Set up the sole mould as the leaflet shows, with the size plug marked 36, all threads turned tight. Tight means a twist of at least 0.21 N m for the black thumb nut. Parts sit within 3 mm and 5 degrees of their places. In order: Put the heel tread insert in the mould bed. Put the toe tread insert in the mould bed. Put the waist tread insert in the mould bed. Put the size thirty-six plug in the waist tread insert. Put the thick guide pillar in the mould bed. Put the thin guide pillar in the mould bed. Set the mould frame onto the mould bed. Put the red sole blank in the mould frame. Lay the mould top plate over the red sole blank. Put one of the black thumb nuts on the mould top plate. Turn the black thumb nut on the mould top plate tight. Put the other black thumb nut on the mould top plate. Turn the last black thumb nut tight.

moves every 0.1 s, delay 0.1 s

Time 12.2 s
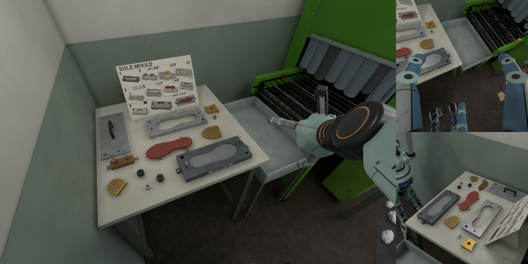C545 R569587333515571569588522458142t500418647i571541647m429541647e530517211 E481545

hold
B504501501
B514505503
B527510506
B540515508
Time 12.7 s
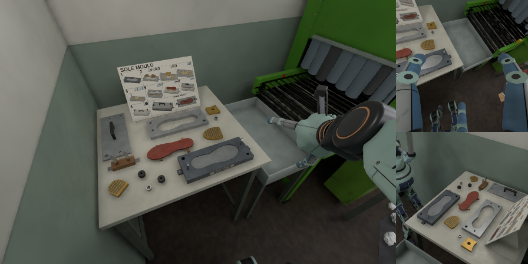C545 R569586333515570569588523458142t500418647i571541647m429541647e529518212 E481545

B549519510
B555521512
B556521512
B555520512
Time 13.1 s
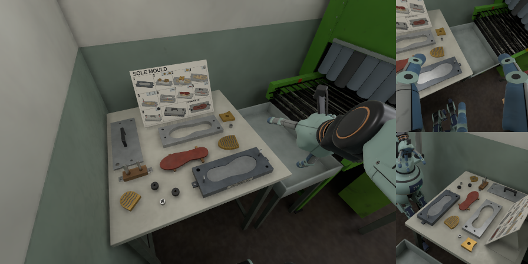C545 R569587333515571569588522458142t500418647i571541647m429541647e530517211 E481545

B548518511
B540515509
B527510506
B514505503
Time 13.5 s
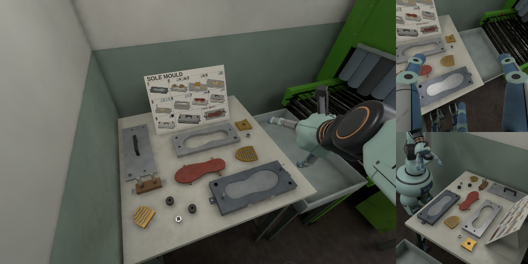C545 R569587332516571569588522458142t500418647i571541647m429541647e532517209 E481545

hold
hold
hold
hold
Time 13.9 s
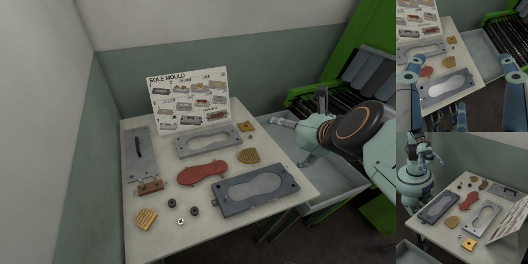C545 R569586333515571569588522458142t500418647i571541647m429541647e530517211 E481545

hold
hold
hold
E500502
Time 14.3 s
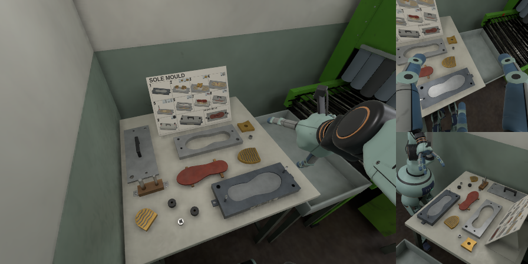C545 R569587333515571569588522458142t500418647i571541647m429541647e530517211 E481545

E500510
E500519
E500520
hold
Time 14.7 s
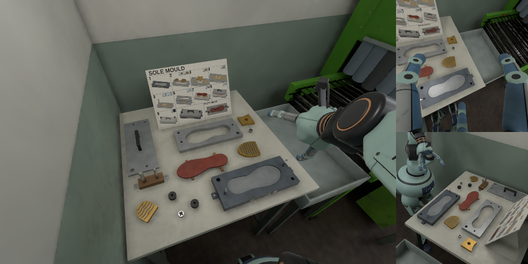C548 R569585333515571569588522458142t500418647i571541647m429541647e530516211 E481548

hold
hold
hold
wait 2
R499500501t500501500i499500500m501500500
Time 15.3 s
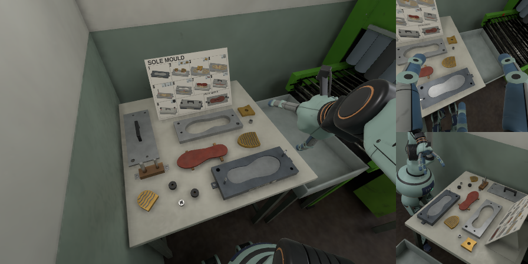C549 R569585334515571569588522458142t500418647i571541647m429541647e530516212 E481550

R491499504496497501500t500512500i490494500m510494500
R481500508491494502500
R469506512484491502500t500510499i491495499m509495499
R457513516479489500500t500507499i491495499m509495499
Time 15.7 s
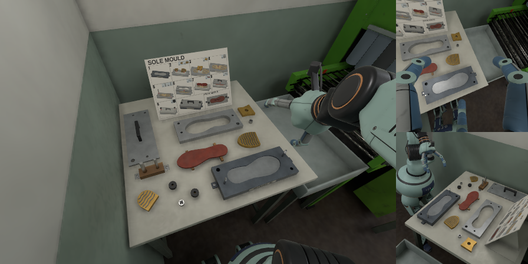C549 R561586336509580560591519462123t500430647i560535647m440535647e538512217 E481550

R449518518476488495500t500506500i490494500m510494500
R444521518477489491500t500505500i490494500m510494500
R441520517481489487500t500506500i495497500m505497500
R440518515487488486500t500507500i496498500m504498500
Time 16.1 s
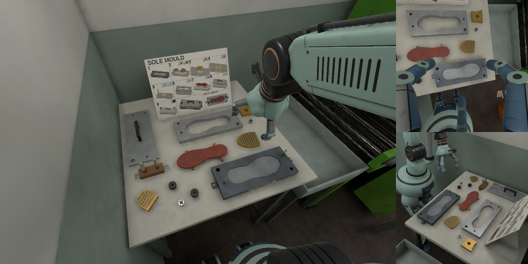C549 R541594342511593535596499473103t500437647i550529647m450529647e549507235 E481550

R440520506494485491500t500508500i496498500m504498500
R444522495499481501500t500499500i495497500m505497500
R452525482503477514500t500510500i481489498m519489498
R458527475505475523500t500503500i499500500m501500500
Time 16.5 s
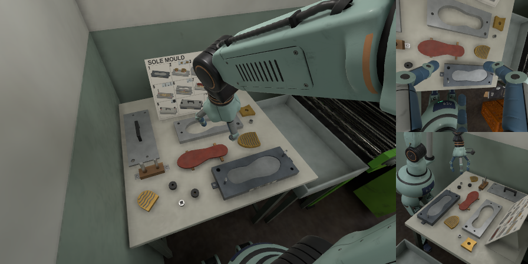C550 R514604342506594532600493502086t500444647i542524646m458524646e550506253 E481550

R459527474506475522500t500501500i502501500m498501500
R456528476504477515500t500499500i509505501m491505501
R452529476501479509500
R452530476497479505500
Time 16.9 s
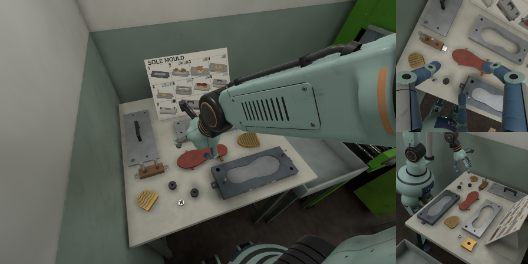C549 R494617331474591533592514536089t500447647i545526647m455526647e550506253 E481550

R453530476493479502500
R453530475490478501500
R453531475486477500500
R454533475483476500500
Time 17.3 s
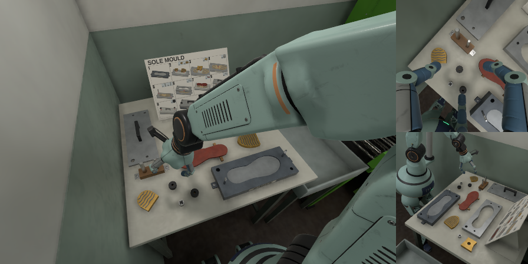C549 R473630319467594510577521561090t500447647i546527647m454526647e538509269 E481550

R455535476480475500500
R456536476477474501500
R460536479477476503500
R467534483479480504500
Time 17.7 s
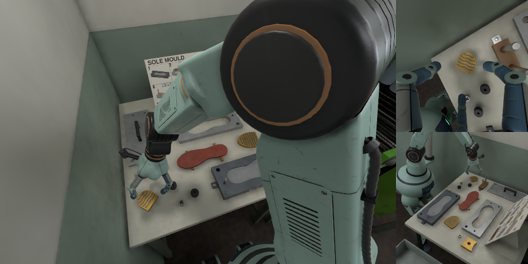C549 R457643308471592473555539574090t500447647i546527647m454526647e522518284 E481550

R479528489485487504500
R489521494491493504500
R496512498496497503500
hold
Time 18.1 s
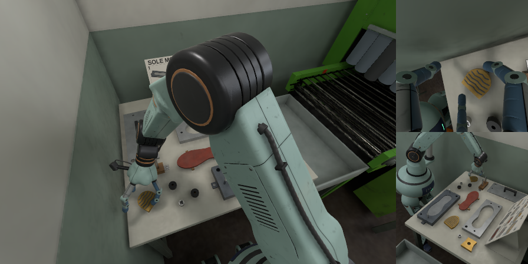C549 R449655303474583451539556573090t500447647i546527647m454526647e506534298 E481550

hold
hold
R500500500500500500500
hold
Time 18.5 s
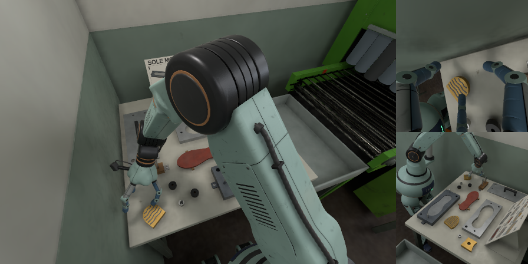C549 R449655303473583451539556573090t500447647i546527647m454526647e506534298 E481550

hold
R501494499506503501500
R503488497513507503500
R504484493521512505500
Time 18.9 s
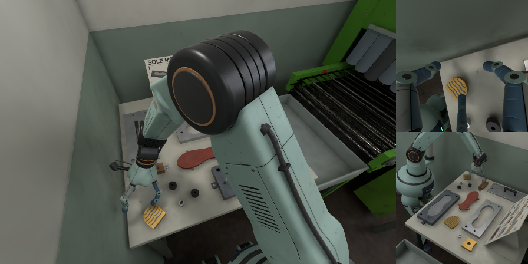C550 R449652303470586460542550576090t500447647i546527647m454526647e510529293 E481550

R506484489526514505500
R512489482518512503500
R516497477505508501500
R515508482487499498500
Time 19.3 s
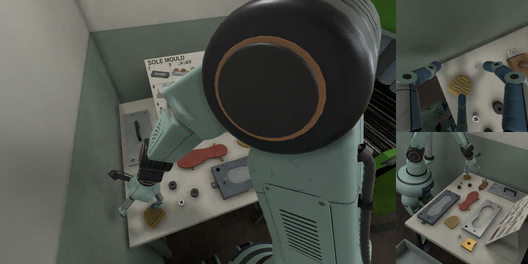C549 R453648297461591488553533578090t500447647i546527647m454526647e519517280 E481550

R512515489475492496500
R509517496476491496500
R506514498483493498500
R504508498490496499500
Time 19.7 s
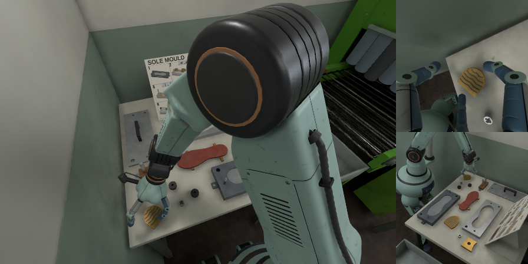C550 R458654292468584457547554570090t500447647i546527647m454526647e513526291 E481550

hold
hold
hold
hold
R501505498500501500500
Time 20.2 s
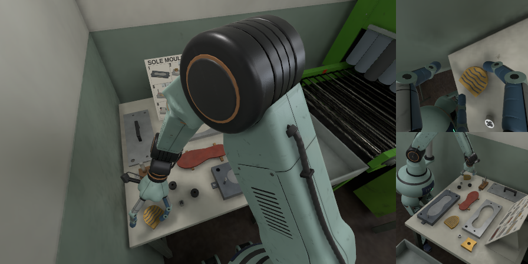C549 R458655292469583454547556569090t500447647i546527647m454526647e512527293 E481550

R502511495
R502516496
R501516498
R500514500
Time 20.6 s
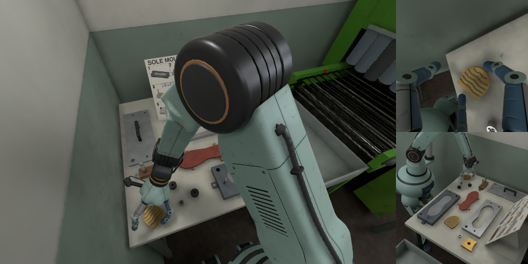C549 R459661290468583454547556568090t500447647i546527647m454526647e509530295 E481550

R500510500
R500505500
Ri500501500
hold
Ri499502500m500503500
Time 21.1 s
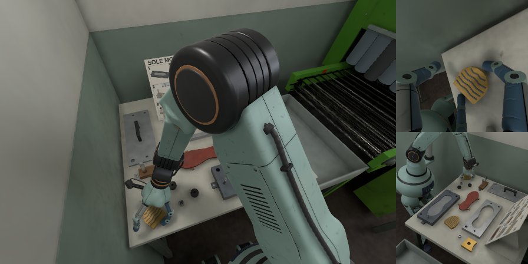C549 R459663291468583454547556568089t500447647i546525647m454525646e508531296 E481550

Ri499503500
Rm500504500
Rt500506500i494499500m506499500
R500500499t500512500i489495500m511496500
R500499500t500512500i489495500m511495500
R500498500t500508499i489494499m511494499
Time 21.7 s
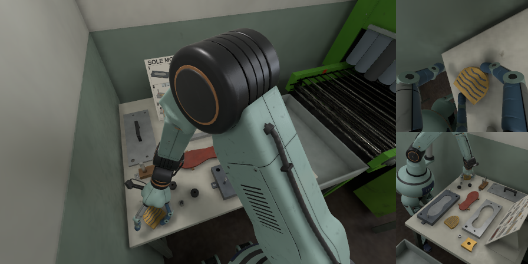C549 R459663290468583454547556568073t500457647i540522647m461522647e508531296 E481550

Rt500515496i477488494m523487494
R500500500t500524492i465481486m535481486
Rt500517494i468485488m532485488
Rt500488504i498503501m504506501
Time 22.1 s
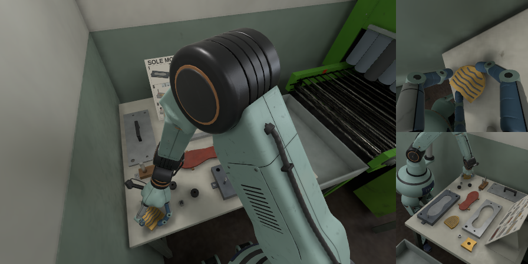C549 R459663290468583454547556568050t500479640i538511645m462510645e508531296 E481550

R500500500i497508502m504511502
Ri496509501m504511501
Ri494505500m506505500
Ri492505499
